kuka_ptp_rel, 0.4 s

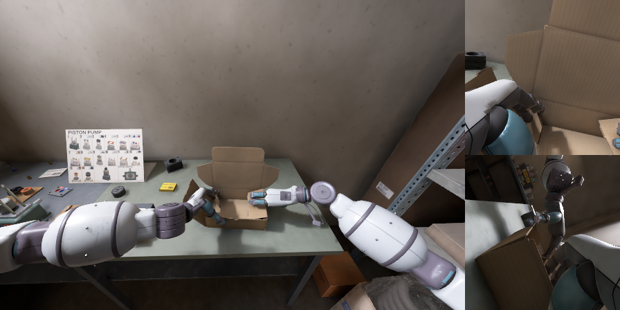R joints 53 51 -39 106 107 -41 -94, 692 -127 66, 55 42 -72, -20 90 38, 62, tips 22 14 153, 30 104 155, 6 89 155. L joints 86 55 -90 125 11 -51 128, 663 61 68, 23 -64 -74, -95 -31 -3, 119, tips 21 22 147, 36 -127 154, 4 -124 154. Torso joints 462. Base. Head 0 33. Camera 213 0 621, 84 0 -54, 0 -100 0

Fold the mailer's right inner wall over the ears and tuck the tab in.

R: PTP_REL {A1 -1.40, A2 2.91, A3 -3.82, A4 7.42, A5 -27.30, A6 11.73, A7 16.14}
R: GRIP(51.3)
R: SET_thumb({thumb_x 0.2, thumb_y 7.1, thumb_z -1.0})
R: SET_index({index_x 0.3, index_y -4.8, index_z 0.0})
R: SET_middle({middle_x -0.1, middle_y 0.7, middle_z -0.3})
L: PTP_REL {A1 0.07, A2 0.10, A3 0.03, A4 0.23, A5 0.11, A6 -0.14, A7 -0.03}
